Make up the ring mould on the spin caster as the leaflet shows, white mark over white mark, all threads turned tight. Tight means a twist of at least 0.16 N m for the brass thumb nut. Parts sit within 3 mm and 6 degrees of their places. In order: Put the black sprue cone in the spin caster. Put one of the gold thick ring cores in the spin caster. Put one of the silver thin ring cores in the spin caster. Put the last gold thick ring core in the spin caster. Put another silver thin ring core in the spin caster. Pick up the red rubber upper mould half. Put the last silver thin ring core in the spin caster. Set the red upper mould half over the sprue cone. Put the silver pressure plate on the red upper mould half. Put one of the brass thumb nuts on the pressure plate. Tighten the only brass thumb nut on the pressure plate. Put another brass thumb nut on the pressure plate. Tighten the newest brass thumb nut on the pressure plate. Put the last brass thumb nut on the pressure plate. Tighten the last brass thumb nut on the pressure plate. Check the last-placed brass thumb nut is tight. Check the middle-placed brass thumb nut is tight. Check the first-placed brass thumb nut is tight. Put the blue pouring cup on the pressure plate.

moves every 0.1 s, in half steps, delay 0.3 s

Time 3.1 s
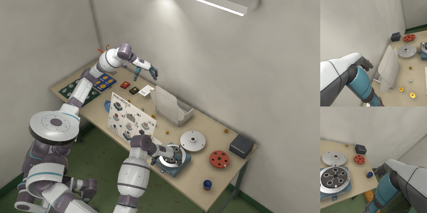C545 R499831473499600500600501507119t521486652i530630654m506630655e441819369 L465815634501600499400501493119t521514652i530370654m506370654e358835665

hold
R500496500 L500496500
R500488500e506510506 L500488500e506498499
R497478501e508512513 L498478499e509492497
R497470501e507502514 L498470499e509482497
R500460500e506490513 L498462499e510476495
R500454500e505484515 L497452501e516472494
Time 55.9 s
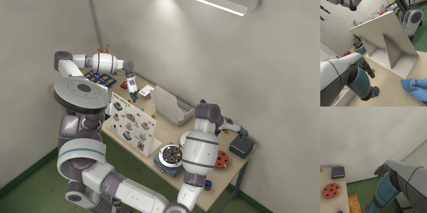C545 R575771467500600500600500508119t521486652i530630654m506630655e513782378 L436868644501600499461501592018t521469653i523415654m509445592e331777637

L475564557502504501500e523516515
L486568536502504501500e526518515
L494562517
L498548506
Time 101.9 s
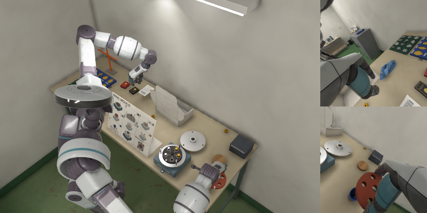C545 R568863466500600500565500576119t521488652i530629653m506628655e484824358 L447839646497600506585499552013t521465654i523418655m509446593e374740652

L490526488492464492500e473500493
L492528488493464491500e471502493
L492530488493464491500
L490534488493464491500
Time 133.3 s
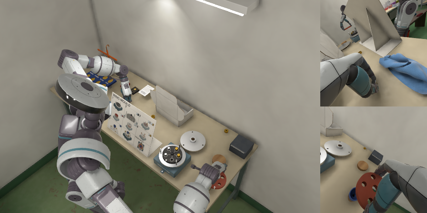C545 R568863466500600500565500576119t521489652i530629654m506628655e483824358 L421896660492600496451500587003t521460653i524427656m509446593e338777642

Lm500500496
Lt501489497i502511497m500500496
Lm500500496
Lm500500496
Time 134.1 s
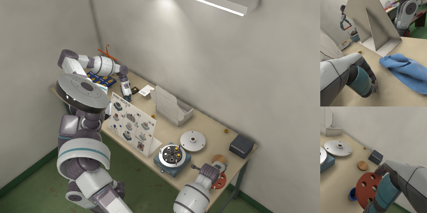C545 R568863466500600500565500576119t521489652i530629654m506628655e483824358 L421896660492600496451500587002t521459653i525428655m509446584e338778642

L501496498
L501480498m500499498
L502458497
L513436482501504498500
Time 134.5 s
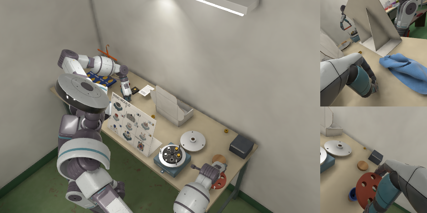C545 R568863466500600500565500576119t521489652i530629654m506628655e483824358 L421896660492600496451500587002t521459653i525428655m509446580e338777642

L524424465501508498500
L538426448501512498500
L551434435501516498500e500486500
L557442427499518497500e510494506
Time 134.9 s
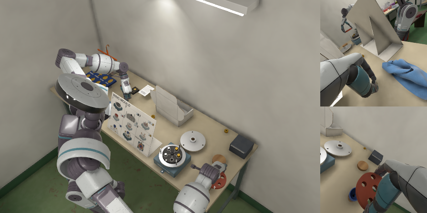C545 R568863466500600500565500576119t521489652i530629654m506628655e484824358 L424884656493600497454500589002t521459653i525428655m509445579e334773640

L561448424499520497500e523498513
L562454423499518497500e531500518
L561460420499518497500e537500521
L563466416499518497500e545502526
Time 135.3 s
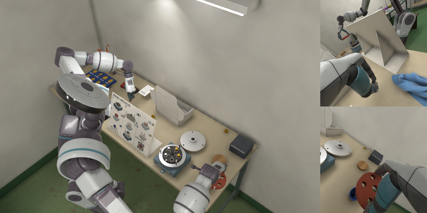C545 R568863466500600500565500576119t521489652i530629654m506628655e484825358 L435870641494600499466499594002t521459653i525428655m509445579e336770641

L566470416498516499500e557504530
L568476417498514499500e569506532
L568484417497514501500e577506534
L569486415497514501500e584510534
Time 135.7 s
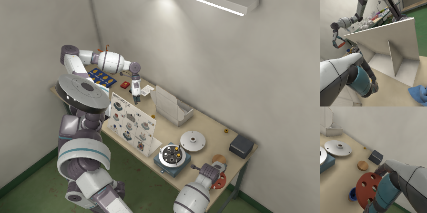C545 R568863466500600500565500576119t521489652i530629654m506628655e484824358 L449862623495600500478499598002t521459653i525428655m509445579e346771646

L567490414499514502500
L569496415499512502500t503489497
L569498415499512502500
L569502415499512502500
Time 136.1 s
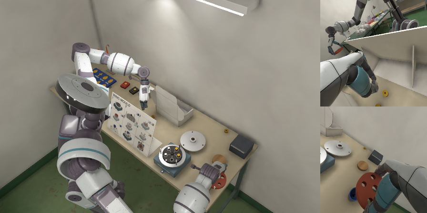C545 R568863466500600500565501576119t521489652i530629654m506628655e484825358 L464860604494600500489499599002t521459653i525428655m509445579e364772654

L569504415499512502500
L569504415498510503500
L570504413498510503500
L568504412499512502500
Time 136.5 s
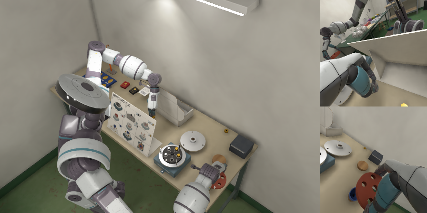C545 R568863466500600500565500576119t521489652i530629654m506628655e484824358 L478860585491600501498499600002t522459653i525428655m509445579e391774658

L563504409499514502500e631504484
L559500407499516502500
L558498406500518500500
L551498402500520500500
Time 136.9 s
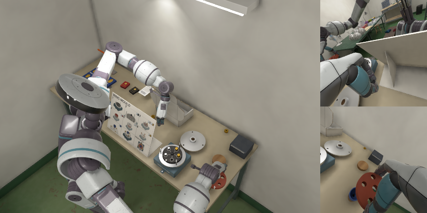C545 R568863466500600500565501576119t521489652i530629654m506628655e484824358 L493861566488599501507500600002t522459653i525428655m509445579e420776657

L543496400500522500500e623504453
L535492398499524497500e617498447
L525488395498528496500e612500439
L514488391498532496500e609502433
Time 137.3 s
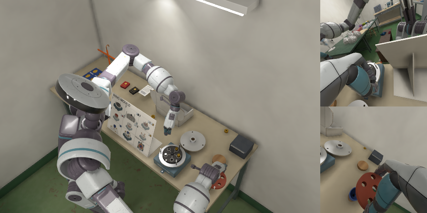C545 R568863466500600500565501576119t521489652i530629654m506628655e484824358 L505860542488599504525499597002t522459653i525428655m509445579e448777648

L506494391498534496500e603506427
L503512401498534496500e592516426
L502530416498530496500e579524430
L499548444498520499500e555530448
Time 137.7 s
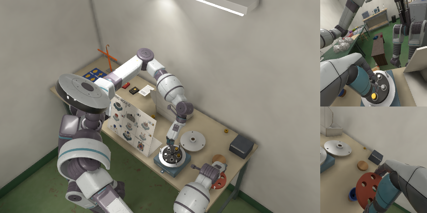C545 R568863466500600500565501576119t521489652i530629654m506628655e484824358 L507858522491599505544500590002t522459653i525428655m509445579e472778634

L499554469498510499500e529530468
L499546490
L498532499
L499518502
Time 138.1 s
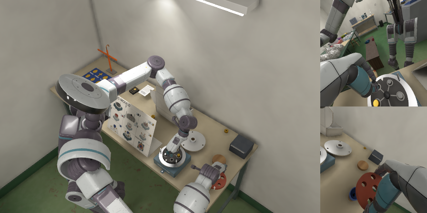C545 R569864466499600500565500576119t521489652i530629654m506628655e484825358 L508868508492600506558500581002t522459653i525428655m509445579e485784622

L500506500
hold
hold
hold
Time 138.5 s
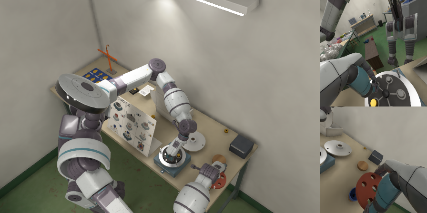C545 R568863466500600500565500576119t521489652i530629654m506628655e484824358 L508872508493600505558500581002t522459653i525428655m509445579e485786621

hold
L502502501
L502504501
L500506500
L499508502
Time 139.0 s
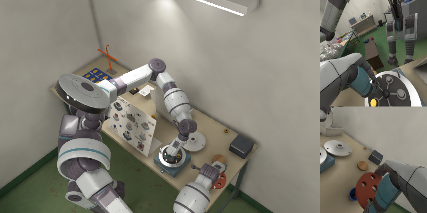C545 R568863466500600500565500576119t521489652i530629654m506628655e484824358 L508872508493600505558500581002t522459653i525428655m509445579e485786621

L499510502
L500508500
hold
L500500500
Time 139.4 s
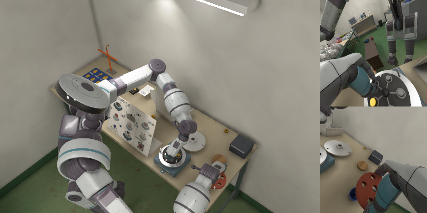C545 R568863466500600500565500576119t521489652i530629654m506628655e484824358 L508874508493600505558500581002t522459653i525428655m509445579e485787621

hold
Lt503490497i501509497
Lt501495499i500504499
Lt499500500i500499500
Lt500501500
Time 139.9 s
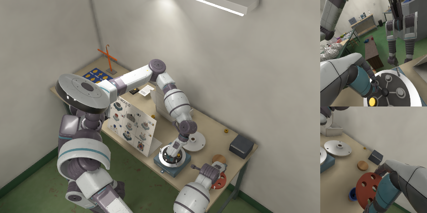C545 R568863466500600500565500576119t521489652i530629654m506628655e484824358 L508874508493600505558500581002t522459653i525428655m509445579e485788621

hold
Lt500501500i500499500
Lt500502500i500498500
Lt500505500i499493500m500500502
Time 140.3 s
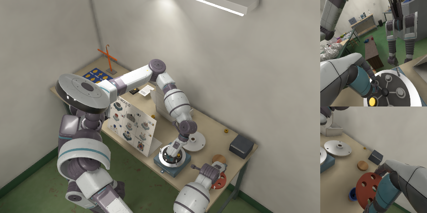C545 R568863466500600500565500576119t521489652i530629654m506628655e484824358 L508874508493600505558500581005t521461653i525427655m509445579e485788621

Li498491500
Lt500502500i498492500m500501508
Lt500499500i499495500m500501505
Lt500499500i500499500m500503506
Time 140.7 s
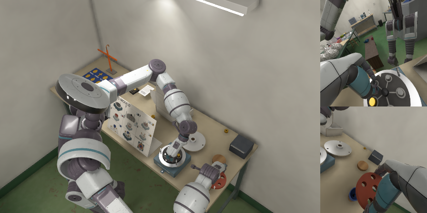C545 R568863466500600500565500576119t521489652i530629654m506628655e484824358 L508874508493600505558500581012t521465653i524421655m509445580e485788621

L500498500i500502500m500502505
L500486500i500503500
L500468500e501480503
L500454500m500499502e500472504
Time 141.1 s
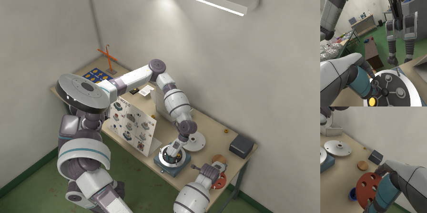C545 R568863466500600500565500576119t521489652i530629654m506628655e484824358 L508874508493600505558500581012t521464653i523417655m509448588e485788621

L500448500e499472506
L498454499m500499502
L498464499m500499502
L500478500
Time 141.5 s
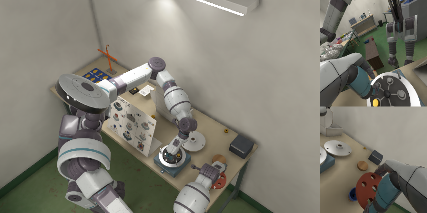C545 R568863466500600500565500576119t521489652i530629654m506628655e484825358 L508866508493600505558500581011t521465653i523419655m509447591e484783622

Lm500499501
hold
hold
L499496518500494500500t500501500
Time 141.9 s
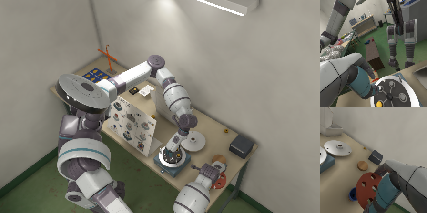C545 R568863466500600500565500576119t521489652i530629654m506628655e484825358 L508861508493600505558500581012t521465653i523419655m509446593e484781623

L498492540500488500500t500504500i500496500
L497494567500478500500t500508500i499493500e439488555
L494500588502472501500t500508500i499492500e419488567
L493504602501466503500e401492573
R497496501 L491508605499464502500e392494572
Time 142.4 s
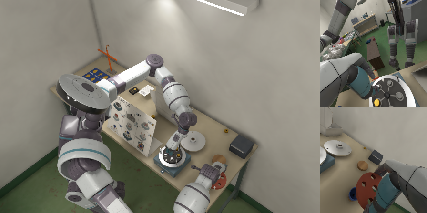C545 R569863466500600500565500576119t521489652i530629654m506628655e484825357 L508860514493600505553500585015t521467653i523417655m509446593e477779630

R494486503500502500500 L484512606500464500500e383496569
R486470513500504500500 L476510604499466497500e374496564
R463466532500508500500 L465508602500466496500e364492558
R437482554500514500500 L453512600501464494500e358494548
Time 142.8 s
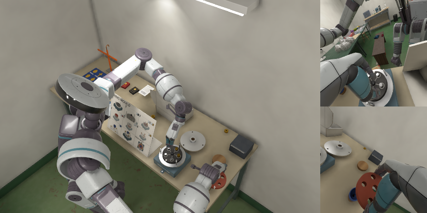C545 R568863467499600500565500576119t521489652i530629654m506628655e484824357 L506861538490600502526500596025t521474653i522411655m509446593e453778645

R426486566500518500500 L447510594500466491500e348492541
R419492569500520500500 L440512590500468488500
R420494572500520500500 L436512588501468489500
R418500571499518502500 L436514585502468492500
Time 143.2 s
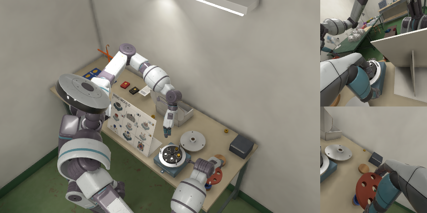C545 R559858475500600501571500570119t521489652i530629654m506628655e485826360 L498863557494600500503500600025t521474653i522411655m509446593e423777656

R420498572499518502500 L436512585502470492500
R420498572498520499500 L436514585501472494500e357484488
R419500574498520499500 L436516585502474497500e368486481
R419502574499518502500 L438516585500476500500e388490475
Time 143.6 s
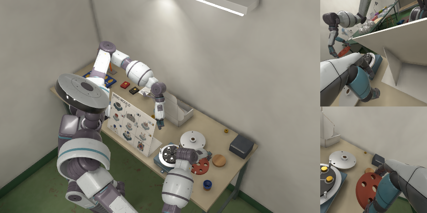C545 R542857490500600501581500559119t521489652i530629654m506628655e487834370 L485866576501600500479500598025t521474653i522411655m509446593e389774658

R420506572499518502500 L442524587499478502500e405492474
R421512570497518501500 L447534582500482504500
R425520568498518499500t500508501i500488503 L457552568500486504500
R434528559498516499500e499538580 L470568549500490504500
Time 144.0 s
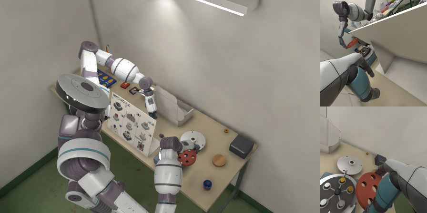C545 R525857505500600501589500546119t521489652i530629654m506628655e491844387 L472869595503600501461501592025t521474653i522411655m509446593e363771653

R457542540499510502500e491530548 L482572529500494504500
R478548522499504502500e483522518 L490562513
R492544507e482518499 L496546502
R497530501e488508493 L500530500501498498500
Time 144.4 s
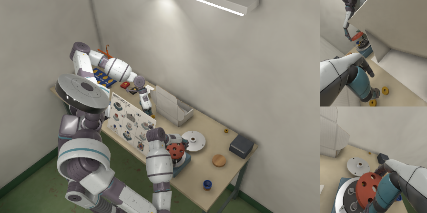C545 R509862519501600501594499534119t522489652i530629654m506628655e490853403 L463882608500600500452500588025t521474653i522411655m509446593e360771652

R498518499 L498516499
R500504500
hold
hold
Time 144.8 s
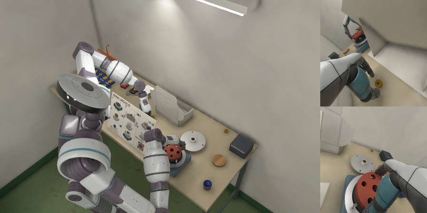C545 R508871520500600500594500533119t522489652i530629654m506628655e487855403 L463891609500600500451500587025t521474653i522411655m509446593e363772653

hold
R503502499497502498500
R504506500496502495500
R503508502496500495500
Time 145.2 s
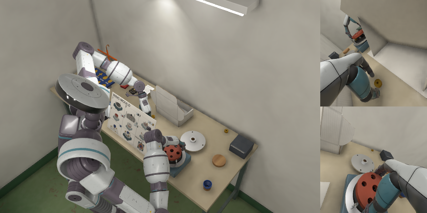C545 R508871520500600500594500533119t522489652i530629654m506628655e487855403 L463891609500600500451500587025t521474653i522411655m509446593e363772653

R502508501
R500508500
R498510499
R500512500
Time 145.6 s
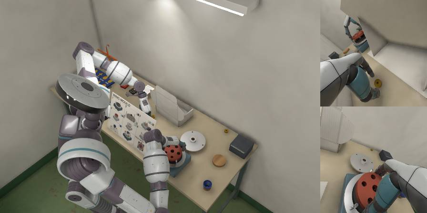C545 R509873520502600497594499533119t522489652i530629654m506628655e488855404 L463891610500600500451500587025t521474653i522411655m509446593e363772653

R500514500
R502518501
R502498501500500500500
hold
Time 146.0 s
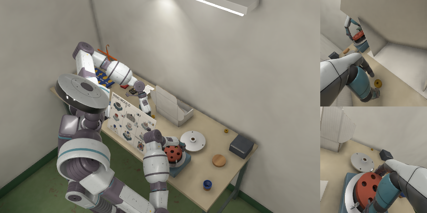C545 R508874520502600497594499533118t522489652i530628654m506628655e487856403 L462891609500600500451500587025t521474653i522411655m509446593e363772653

hold
hold
Rt498508501
hold
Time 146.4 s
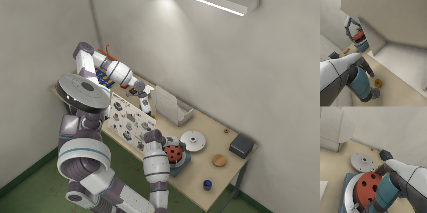C545 R508874520502600497594499533119t522488652i531630653m506629655e487856404 L463891609500600500451500587025t521474653i522411655m509446593e363772653

R500500500
R501504498
R501508498
R500510500498500499500
R500512500
R500510500
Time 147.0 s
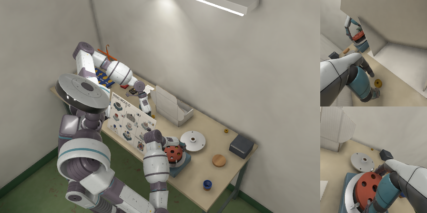C545 R509875520502600497594499533119t522487651i531631653m505631655e486856403 L463891609500600500451500587025t521474653i522411655m509446593e363772653

R500506500499500502500
hold
hold
R498504499
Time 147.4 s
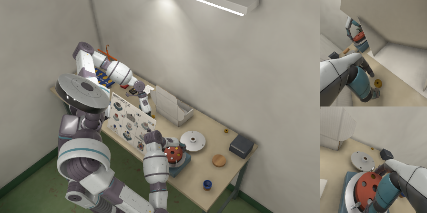C545 R509877520501600496594500533119t522486651i531631653m505631655e486856403 L463891609500600500451500587025t521474653i522411655m509446593e363772653

R500498500500500500500
hold
Rt497509501i498485504m502492501
hold
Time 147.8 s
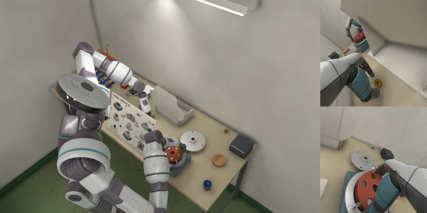C545 R509877520500600496594501533119t522487651i531631653m505631655e486857404 L463891609500600500451500587025t521474653i522411655m509446593e363772653

R500500500t497507502i498486504m501493501
R500502500t500504501i499494502m500497501
R498504499501500498500t501501501i500501500m500501500
Ri500502499m500502499
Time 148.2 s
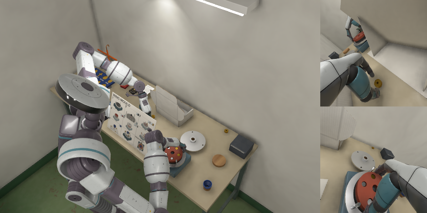C545 R509877520501600496594501533119t521486651i531631653m506631655e486857404 L463891609500600500451500587025t521474653i522411655m509446593e363772653

Rt502502501i500501499m500502499
Rt501502501i500504498m500502499
R498506499498500499500t501501500i500502498m500503499
R498504499t501498499i500505495m500505496
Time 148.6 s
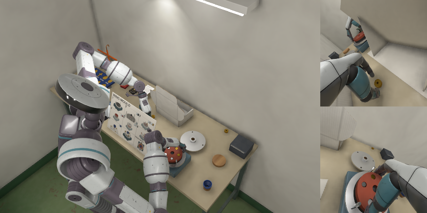C545 R509877520502600497594500533119t521483651i531633652m506632654e486857403 L463891609500600500451500587025t521474653i522411655m509446593e363772653

Rt501493496i499506493m500508495
Rt501491494i499513489m500508495
Rt500494496i499508495m500504497
Rt501500499i500503500m500500499
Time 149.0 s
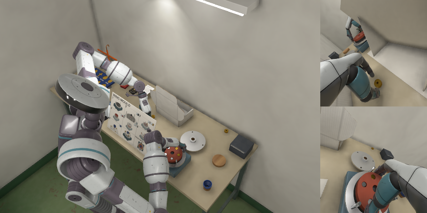C545 R509877520502600496594499533119t522481650i531635651m506636651e486857403 L463891609500600500451500587025t521474653i522411655m509446593e363772653

Rt500502501i500497503m500498501
Rt499502501i500497503
Ri500497503
Ri500497502
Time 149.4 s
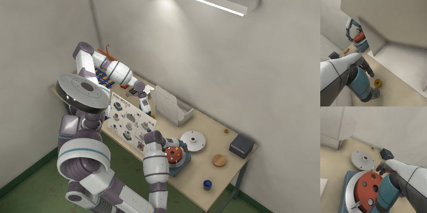C545 R509877520502600496594499533119t523475646i530644644m506641648e486857404 L463891609500600500451500587025t521474653i522411655m509446593e363772653

hold
hold
hold
hold
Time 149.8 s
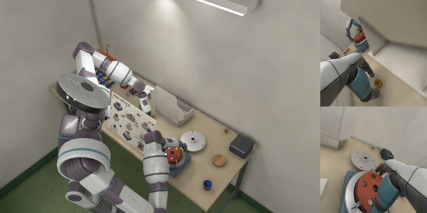C545 R509877520502600496594499533119t521476646i530639648m506640649e486857404 L463891609500600500451500587025t521474653i522411655m509446593e363772653

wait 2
R500482500
R502462501500498500500
R512446511500494500500
R526442526502488501500t500501500i500499501m500498501e539470524
R543448545502480501500t500505503i500495503m500495503e546460528
R557456558502472501500t500508505i500492505m500492505
